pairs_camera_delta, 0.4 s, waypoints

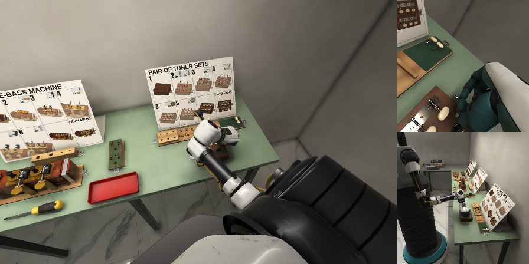R 121 44 845, 3 51 86, 88 -42 22, 0, tips 18 37 106, 19 52 108, 7 45 65, -10 42 58, -22 41 52. Base. Head -38 52. Camera 747, 0 -62 -78

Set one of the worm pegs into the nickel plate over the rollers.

position x=-20 y=+31 z=-14 rotation rx=-0.6 ry=+7.1 rz=+10.5 grip=+1 thumb thumb_x=+0 thumb_y=+4 thumb_z=-2 index index_x=+1 index_y=-4 index_z=-2 middle middle_x=+0 middle_y=+0 middle_z=+0 ring ring_x=+0 ring_y=-1 ring_z=+0 little little_x=+0 little_y=+0 little_z=+0 | base forward=+0 left=+0 turn_left=+0.0
